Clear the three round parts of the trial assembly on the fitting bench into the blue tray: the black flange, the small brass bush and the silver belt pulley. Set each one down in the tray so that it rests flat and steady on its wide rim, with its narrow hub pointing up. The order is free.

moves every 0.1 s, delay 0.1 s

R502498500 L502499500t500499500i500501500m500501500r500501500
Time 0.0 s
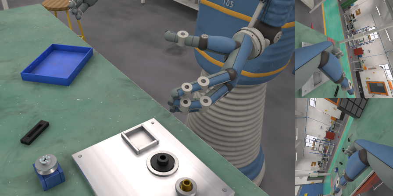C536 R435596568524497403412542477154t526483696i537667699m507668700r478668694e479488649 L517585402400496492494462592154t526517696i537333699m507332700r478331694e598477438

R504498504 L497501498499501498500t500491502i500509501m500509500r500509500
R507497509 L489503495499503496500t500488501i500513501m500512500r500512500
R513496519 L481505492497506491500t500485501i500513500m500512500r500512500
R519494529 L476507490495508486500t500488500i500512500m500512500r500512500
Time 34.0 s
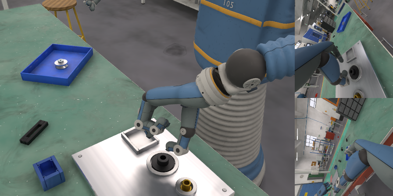C536 R448593588524497403412543477154t526483696i537667698m507668700r478668694e485484656 L508639387471592473577505436026t529462676i530389678m511430620r481436607e650541392

L506526493
L503523498
L502519500
L501514501
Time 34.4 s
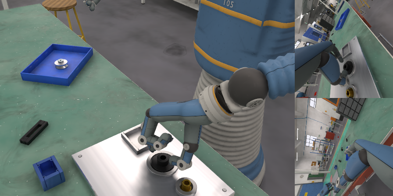C536 R447593588524497403412543477154t526483696i537667698m507668700r478668694e485484656 L510649384472592472578505437026t529462676i530389678m511430620r481436607e650546392

L502511501
L501506501
L501502500
hold
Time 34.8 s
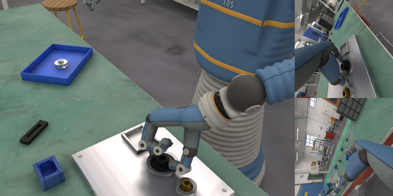C536 R448592588524497403412543477154t526483696i537667698m507668700r478668694e485484656 L510652384472592472578505437026t529461676i530389678m511430620r481436607e649547392

Lt501500500
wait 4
L501501501t501493501i501505500
L501502501
Li501505500
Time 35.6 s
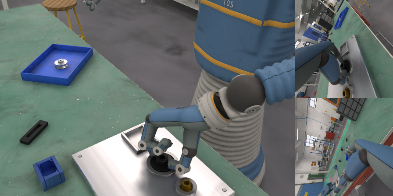C536 R448593588524497403412543477154t526483696i537667698m507668700r478668694e485484656 L510652384472592472578505437021t529457676i531392678m511430620r481436607e649547392

Lt500497500i500505500
Li500505500
L502502500t500503500i500505500
Lt501503500i500501500
Lt501496499i501505498m500500498r500499498
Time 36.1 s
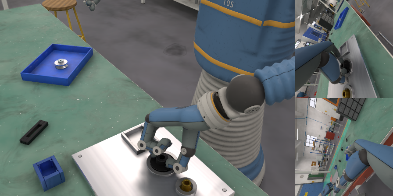C536 R447593588524497403412543477154t526483696i537667698m507668700r478668694e485484656 L509653384471592472578505437015t529455676i531398678m511430620r481436607e649547392

Lt502489497i502510496m500501495r500500495
Lt502485496i503514494m500501495r500500495
L503498500m500500495r500500495
L503494501t501486496i502515495m500500495r500500495
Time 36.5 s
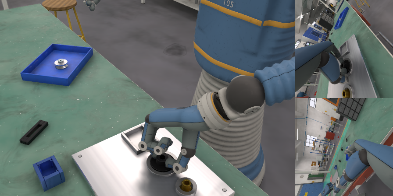C536 R447593588524497403412543477154t526483696i537667698m507668700r478668694e485484656 L509653384471592472578505437011t530452675i532399677m511431615r481435602e649547392

L502490501m500500495r500499495
L501485501t501490497i501512496m500500495r500499496
L500480500i502512495m500500495r500499496
L501479501t502487495i503513494m500500495r500499496
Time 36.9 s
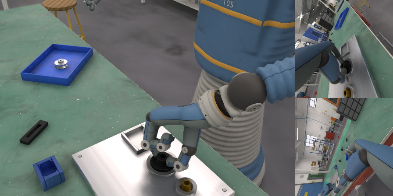C536 R448592588524497403412543477154t526483696i537667698m507668700r478668694e485484656 L510650384471592472578505437011t529452676i532399678m511430608r481434596e650546392

L501478501t502485494i503515493m500500495r500499496
L501479501m500499497r500498497
L501484501t502486495m500498498r500498498
Lm500498498r500498499
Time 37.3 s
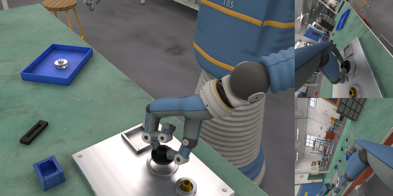C536 R448592588524497403412543477154t526483696i537667698m507668700r478668694e485484656 L510644384471592472578505437011t530451675i532399678m511430602r481432591e651543392

hold
hold
L499491504e495500500
L494483511e492497500
L486475524e483488501
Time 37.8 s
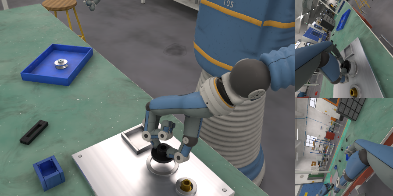C536 R447593588524497403412543477154t526483696i537667698m507668700r478668694e485484656 L510643384472592472578505437012t530452676i532399678m511428601r481431590e651542392

L478473537499501500500
L470476548
L466481554499502500500
L464485557500502500500
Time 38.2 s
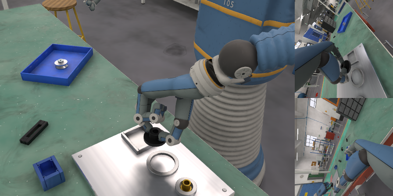C536 R448592588524497403412542477154t526483696i537667698m507668700r478668694e485484656 L503635394471591472577505437012t530452676i532399678m511428601r481431590e646536393

L464489558500503500500e449477511
L464491559500503500500e448480513
L464493559500503501500e446481516
L464495559501503501500e443480520
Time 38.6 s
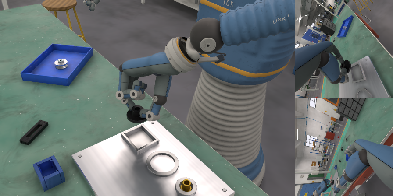C536 R447593588524496403412543477154t526483696i537667698m507668700r478668694e485484656 L490631414471592472576504435012t530452676i532399678m511428601r481431590e629525397

L464495559501503501500e442480524
L464497558500504501500e442482527
L464497558e441484531
L464497559500503501500e441485535
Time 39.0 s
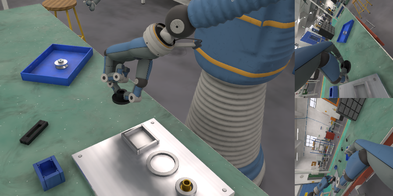C536 R447593588524496403412543477154t526483696i537667698m507668700r478668694e485484656 L476631434471592473574504432012t530452676i532399678m511428601r481431590e610516405

L464497559501503501500
L464497559501503502500
L464497559500503502500
L464497559500503502500
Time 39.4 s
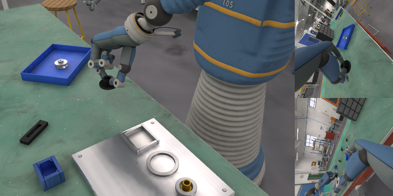C536 R447593588524496403412543477154t526483696i537667698m507668700r478668694e485483656 L463631454470592474571504430012t530452676i532399678m511428601r481431590e590509419

L464497559500504502500e453507538
L463497558e457515533
L464498558500503502500e459520531
L464497558500503502500e460521533
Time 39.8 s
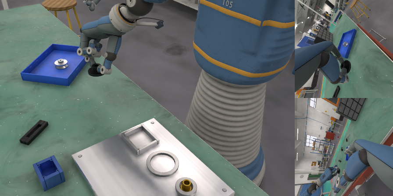C536 R447593588524496403412543477154t526483696i537667698m507668700r478668694e485483656 L450631475469592475569504428012t530452676i532399678m511428601r481431590e574506434

L463496559501503502500e462524533
L463497559501503502500
L463497558501503502500
L464499558501504502500
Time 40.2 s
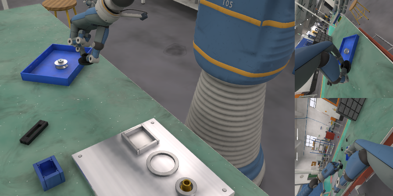C536 R447593588524497403412543477154t526483696i537667698m507668700r478668694e485483656 L437631495469592476567503426012t530452676i532399678m511428601r481431590e561512446

L463500558
L464503558501503503500e467542538
L464506557501503503500
L465511556
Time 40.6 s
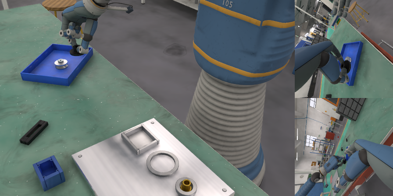C536 R447593588524497403412543477154t526483696i537667698m507668700r478668694e485483656 L423632515468592477564503423012t530451676i532399678m511428601r481431590e550522459

L465516554501502503500
L468524551
L472532544
L481537531
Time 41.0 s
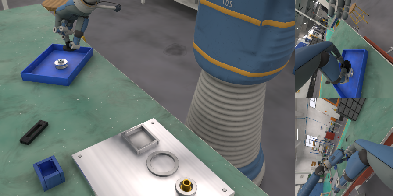C536 R447593588523497403412543477154t526483696i537667698m507668700r478668694e485483656 L411638534468592478562503422012t530451676i532399678m511428601r481431590e541537475

L489536518
L496530507
L500523501501501503500e499535508
L502516499
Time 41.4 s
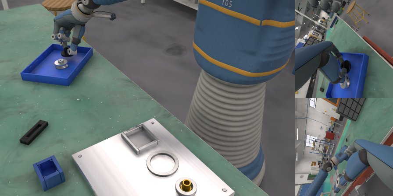C536 R447593588524497403412543477154t526483696i537667698m507668700r478668694e486483656 L405651543467592478562503422012t530452676i532399678m511428601r481431590e537551487

L503511498
L503505499
hold
hold
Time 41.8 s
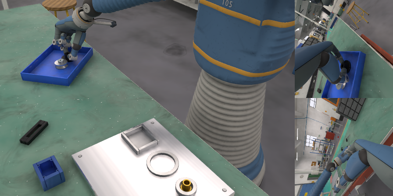C536 R447593588524497403412543477154t526483696i537667698m507668700r478668694e486483656 L404656543466592479561505421012t530452675i532399678m511428601r481431590e537556487

L503500499t501489496i501511495
Lt500496499i500504499
L503499499t500501500i500499500
L503497499t500502500i500498500
L503490499t500503500i500497500
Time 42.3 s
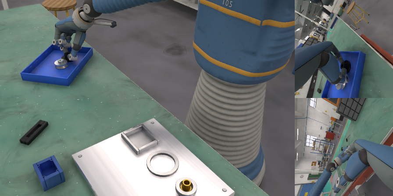C536 R447593588524496403412543477154t526483696i537667698m507668700r478668694e485483656 L404656543466592479561505421014t529453675i532398678m511428601r481431590e537556487

L504481497t501504501i500496500
L508468492t500505500i499494500m500502508r500503507
L513459485t500503500i499496500m500503512r500502508
L521455475500499500500m500501513r500502509e508463471
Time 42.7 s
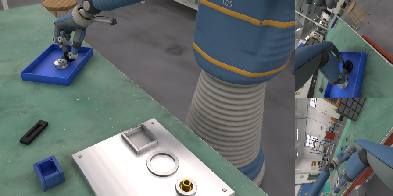C536 R447593588524496403412543477154t526483696i537667698m507668700r478668694e485483656 L405652542465591479561505421020t530457676i531393678m511429603r481432592e537552485

L527456464m500500510r500501508e513459463
L533462455500497499500m500499506r500502507e518459458
L535469449500496499500m500500504r500501505e521462458
L538477446500495498500e522464463
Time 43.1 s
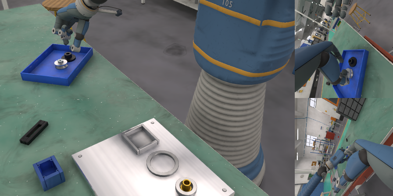C536 R447593588524496403412542477154t526483696i537667698m507668700r478668694e485483656 L412638531464591479562506422022t529458676i531391678m511430618r481435604e542532472

L538483445500494498500e523465469
L539487445500493497500e523466475
L540490445499493497500e522466482
L540493445499493497500e521465490
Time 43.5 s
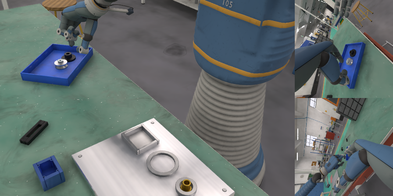C536 R447593588524496403412542477154t526483696i537667698m507668700r478668694e485483656 L425631512465591478567507426022t529458676i531391678m511430619r481435606e552514462

L541496446499493498500e518462505
L541499445499492498500e514462521
L541500445499492498500e511469522
L542502446499492498500e511479509
